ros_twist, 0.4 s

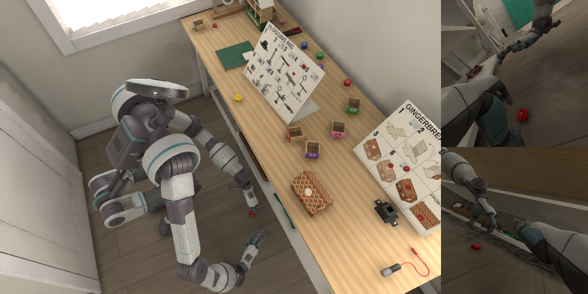R 370 -515 63, 61 33 -72, 73 10 67, 25, tips 72 128 92, 38 177 119, 7 170 142. L 484 -313 71, 0 -6 -100, 4 100 -6, 32, tips 24 -22 136, 24 -94 137, 9 -54 93. Base. Camera 91 -843 1915, 22 48 -85, 84 -54 -9

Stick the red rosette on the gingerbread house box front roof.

right_twist: {linear: {x: 0.000, y: 0.000, z: 0.000}, angular: {x: 0.00, y: 0.00, z: 0.00}}
right_gripper: {position: 0.025}
right_thumb: {thumb_x: 0.000, thumb_y: 0.000, thumb_z: 0.000}
right_index: {index_x: 0.000, index_y: 0.000, index_z: 0.000}
right_middle: {middle_x: 0.000, middle_y: 0.000, middle_z: 0.000}
left_twist: {linear: {x: -0.003, y: -0.015, z: -0.018}, angular: {x: 0.02, y: 0.02, z: 0.00}}
left_gripper: {position: 0.032}
left_thumb: {thumb_x: 0.000, thumb_y: 0.000, thumb_z: 0.000}
left_index: {index_x: 0.000, index_y: 0.000, index_z: 0.000}
left_middle: {middle_x: 0.000, middle_y: 0.000, middle_z: 0.000}
cmd_vel: {linear: {x: 0.000, y: 0.000}, angular: {z: 0.000}}
